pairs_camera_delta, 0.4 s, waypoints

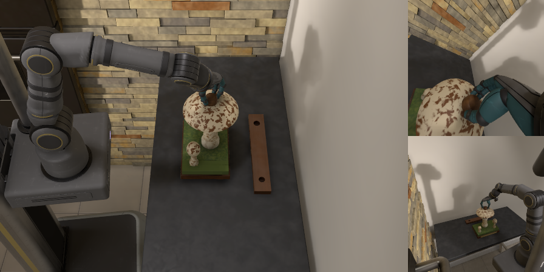R 19 -105 1210, 0 62 78, 68 -57 46, 28, tips 11 19 104, 20 59 105, 4 60 105. Base. Camera 1134, 0 -62 -79

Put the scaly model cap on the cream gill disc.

position x=+0 y=+1 z=+1 rotation rx=+0.2 ry=+28.8 rz=+36.3 grip=-15 thumb thumb_x=+4 thumb_y=+30 thumb_z=-12 index index_x=-2 index_y=-16 index_z=-5 middle middle_x=+0 middle_y=-16 middle_z=-6 | base forward=+0 left=+0 turn_left=+0.0
